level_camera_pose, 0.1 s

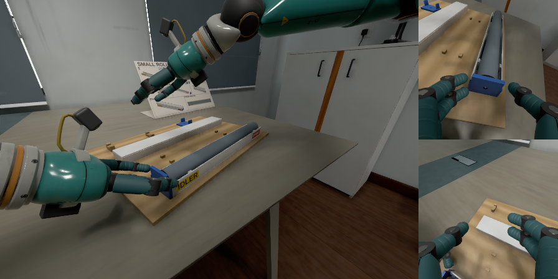R -135 52 359, -81 57 16, 18 -1 98, 58, tips 0 -38 145, 12 37 146, -12 37 146. L -97 175 225, 55 52 65, 82 -18 -54, 59, tips 0 39 146, 12 -38 147, -12 -37 147. Base. Head -45 24. Camera 226, 0 41 91, 100 0 0
R466513340419557516518499598058t500500500i500500500m500500500 L476544306555552565582482446059t500500500i500500500m500500500 B500500500 E500500

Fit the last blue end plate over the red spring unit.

Ri500499500 L474537304555552565582482446060i500499500m500499500
